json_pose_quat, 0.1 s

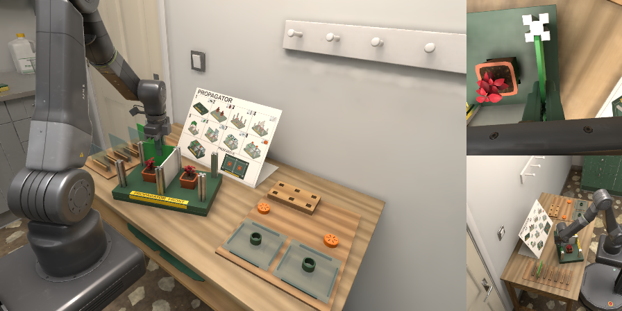R 460 149 109, 0 0 -100, 91 41 0, 3. Base. Camera -89 -568 600, 71 50 -50, 60 -80 4
{"arm": {"position": [0.460, 0.149, 0.109], "rotation": [0.002, 0.545, 0.838, 0.000], "gripper": 0.003}, "base": [0.000, 0.000, 0.000]}

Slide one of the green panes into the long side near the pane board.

{"arm": {"position": [0.459, 0.150, 0.105], "gripper": 0.000}}
